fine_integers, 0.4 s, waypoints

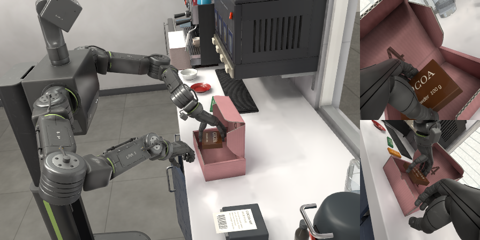R 433 -172 1009, 18 17 -97, 71 66 25, 22, tips 13 22 104, 18 57 105, 3 57 105, -10 58 102, -23 59 92. L 550 -18 986, 3 -11 -99, -100 9 -4, 70, tips 13 2 104, 18 -81 105, 3 -81 105, -11 -81 102, -24 -77 91. Base. Camera 472 -1092 1725, -3 86 -51, 100 -2 -8
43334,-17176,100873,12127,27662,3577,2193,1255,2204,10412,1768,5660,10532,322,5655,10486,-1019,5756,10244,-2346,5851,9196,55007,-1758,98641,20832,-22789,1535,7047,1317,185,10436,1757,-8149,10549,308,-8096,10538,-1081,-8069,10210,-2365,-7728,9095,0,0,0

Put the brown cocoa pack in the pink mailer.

43320,-17161,100869,12122,27664,3583,2193,1266,2178,10416,1766,5601,10512,325,5606,10504,-1022,5749,10247,-2338,5836,9195,56697,-1828,91466,21678,-22766,21,5558,1282,-1102,10530,1762,-7649,10632,323,-7679,10485,-1058,-7817,10225,-2329,-7800,9054,2,-1,2
